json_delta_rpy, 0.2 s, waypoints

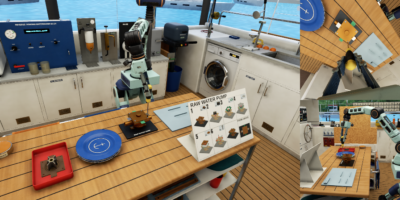R 582 -205 269, 16 25 -96, -82 57 1, 32. Base. Camera 1389 -648 745, -75 43 -50, 47 88 5

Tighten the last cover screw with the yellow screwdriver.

{"arm": {"position": {"x": -0.1, "y": 0.0, "z": -4.1}, "rotation": {"roll": 0.0, "pitch": 0.0, "yaw": -0.2}, "grip": 0.00}, "base": {"forward": -0.1, "left": 0.0, "turn_left": 0.0}}
